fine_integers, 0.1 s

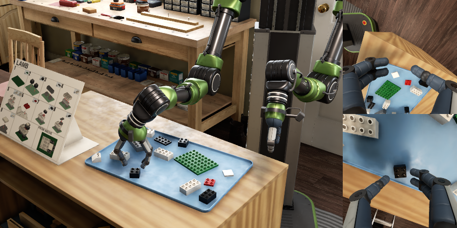R 609 -484 58, 0 0 -100, -10 99 0, 44, tips 0 -31 146, 12 30 147, -12 30 147. L 573 -50 134, 0 0 -100, 99 -12 0, 42, tips 0 30 130, 12 -29 131, -12 -29 131. Base. Camera 1806 -136 827, -89 -17 -43, -18 98 -1
60926,-48368,5771,1637,-31323,37,4363,0,-3088,14565,1152,2985,14672,-1152,2985,14672,57279,-4985,13404,-23537,-20801,-31,4182,0,2992,12958,1152,-2900,13057,-1151,-2900,13057,0,0,0

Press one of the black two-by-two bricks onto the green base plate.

60921,-48195,3724,1637,-31426,-60,3537,0,-2588,14565,1151,2535,14672,-1152,2535,14672,57299,-4989,13391,-23535,-20801,-33,4183,0,3014,12965,1151,-2859,13047,-1152,-2859,13047,-8,1,1
